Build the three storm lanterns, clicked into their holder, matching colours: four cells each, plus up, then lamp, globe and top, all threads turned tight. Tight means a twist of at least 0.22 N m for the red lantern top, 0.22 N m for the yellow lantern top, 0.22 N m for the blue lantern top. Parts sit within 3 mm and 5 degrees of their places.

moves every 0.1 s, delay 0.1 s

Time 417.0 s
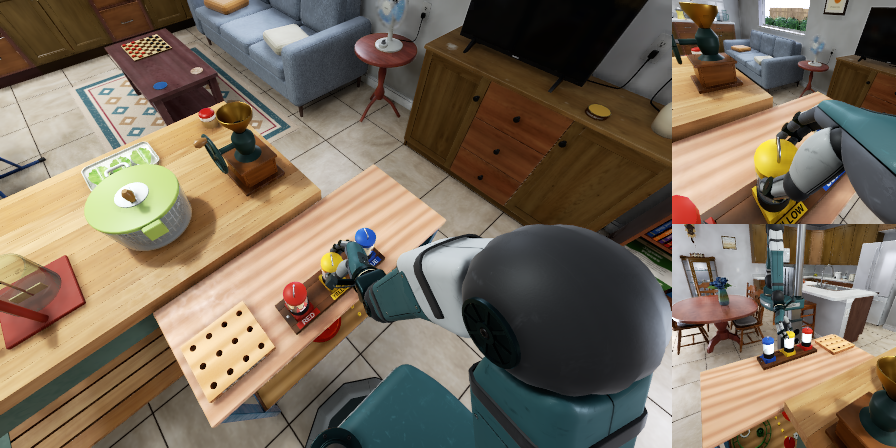C556 R491666329443581518527498596053t514513624i524581625m506581625e526543265 E550557

R496497502497478474500t500494500m500503500
R494497503498466466500t501497500i500502500
R494498502502460465500
R494498500507457467500
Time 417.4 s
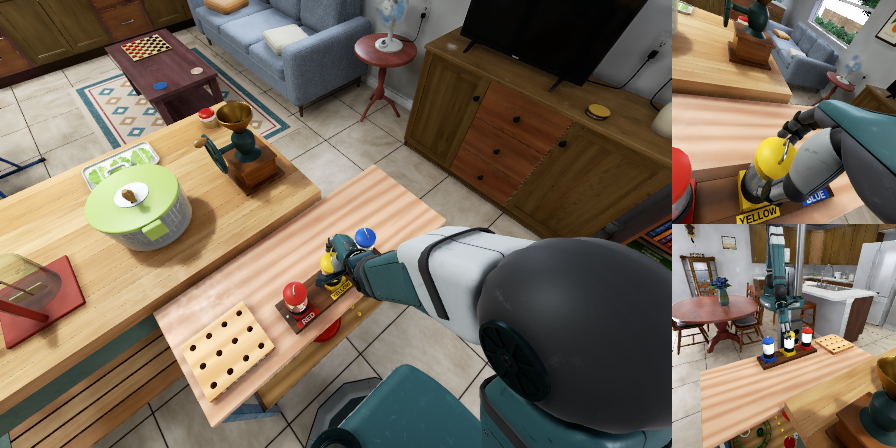C556 R490666330477597500488497599062t515508624i524585626m506585625e527540261 E550557

R495499497512456470500
R495500495517457472500
R497502494523458474500
R498503494527461477500t500506500i500495500m500495500
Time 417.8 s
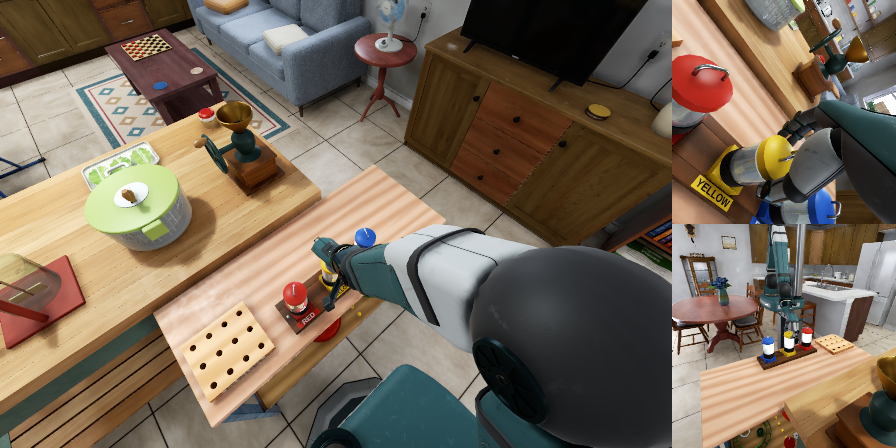C556 R490666329517596521429498570062t515508624i524585626m506585625e525540259 E550557

R499503494524472483500
R499501496517484490500i500495500
R500500499503497498500t500505500i500499500
R500499502489510506500t501517498i499494499m500493498
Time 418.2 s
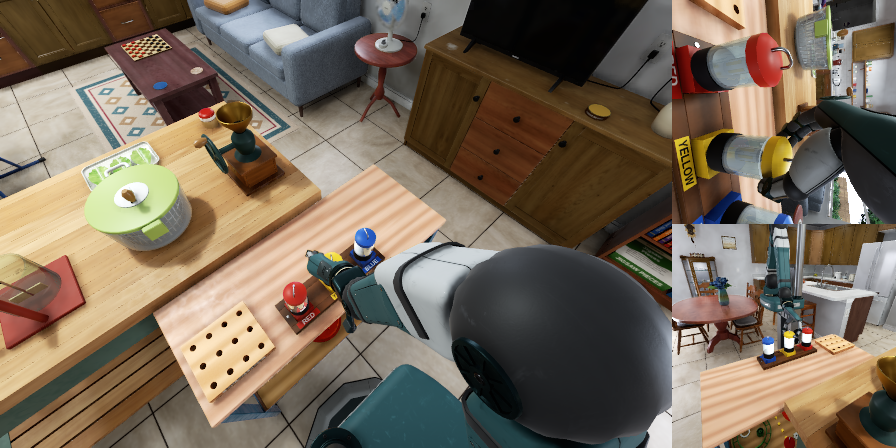C556 R489666329523580555408499540053t515513624i524580626m506581625e522541260 E550557

R501498505479523514500t502528494i499488498m500487497
R501497506474534521500
R502497506475541525500t503522496m500488498
R503498505480543527500t503515498i499493499m500492499
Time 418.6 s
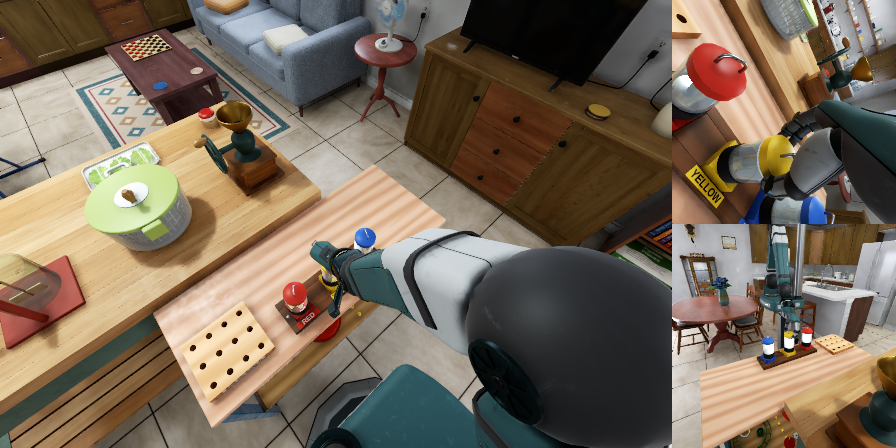C556 R489666329516597518431497573048t514516624i524579625m506579625e524540259 E550557

R504499503485544529500t503511499i499495500m500494500
R505500501490544532500t503509499i499497500m500496500
R506501499496542535500t503507500i499498500m500497500
R506502498501538536500t503505500m500498500
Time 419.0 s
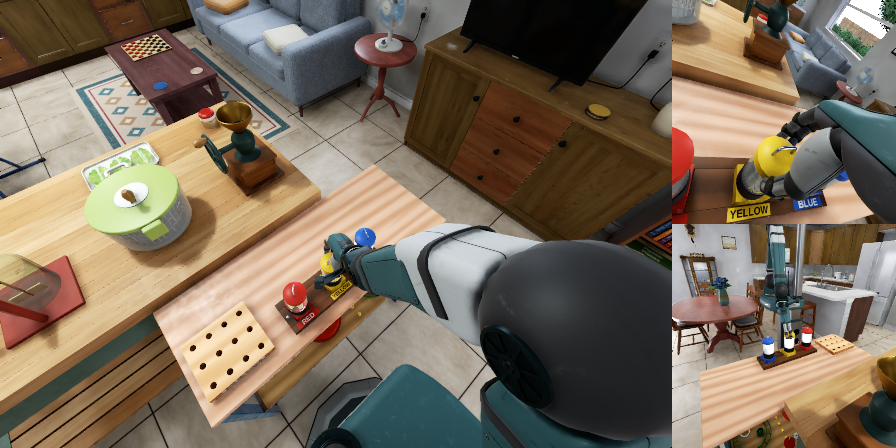C556 R490666330474597500492498600049t513515624i524579625m506579625e526540260 E550557

R505503498503528530500t501502500i500499500m500499500
R503502498504517521500t500499500i500501500m500501500
R502501498503508511500t500498500i500503500m500503500
R501501499502503504500t501496500i500505500m500505500
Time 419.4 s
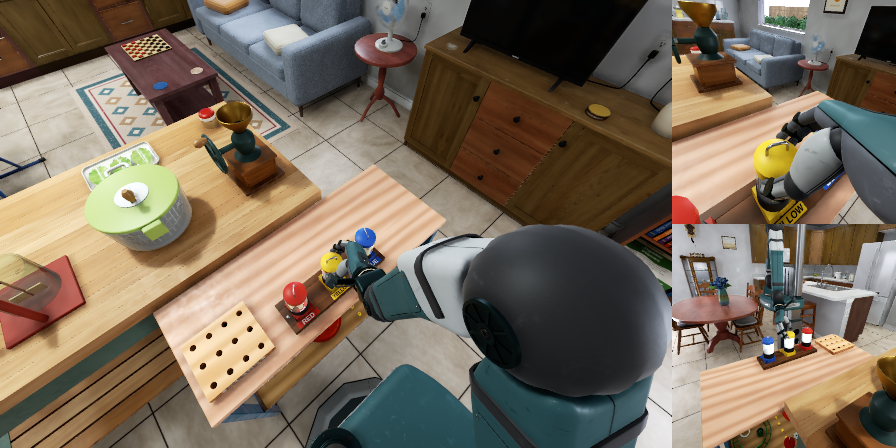C556 R490666329442580518528499596053t513512624i524581626m506580625e526543265 E550557

Rt502495500i500505500m501506500
R500500500500500500500i500502500m501503500
Rt501499500
R500500500500499499500
